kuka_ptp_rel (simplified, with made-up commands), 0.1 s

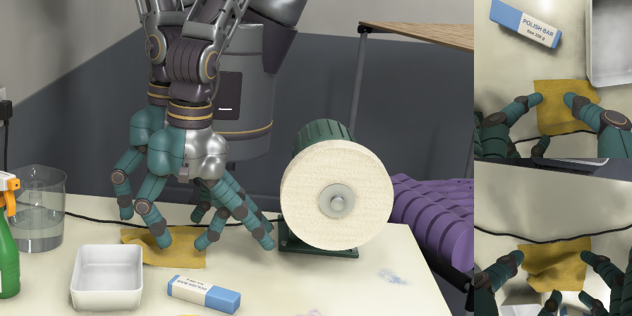R joints -9 62 -3 98 -42 26 -51, 684 -57 854, 5 1 -100, -12 99 0, 120, tips 0 -77 232, 37 159 211, 0 71 235, -37 159 211. L joints -13 74 -7 68 -19 44 118, 803 3 854, -1 0 -100, 6 -100 0, 42, tips 0 37 232, 37 -164 206, 0 -34 235, -37 -164 207. Torso joints 235. Camera 1904 126 1406, -95 -3 -33, -5 100 8

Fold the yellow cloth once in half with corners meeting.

R: PTP_REL {A1 -0.29, A2 0.13, A3 0.00, A4 0.08, A5 -0.06, A6 -0.10, A7 0.15}
R: GRIP(99.6)
R: SET_middle({middle_x 0.0, middle_y -5.6, middle_z 0.0})
L: PTP_REL {A1 0.03, A2 -0.23, A3 -0.13, A4 0.57, A5 0.09, A6 -0.80, A7 0.41}
L: GRIP(44.9)
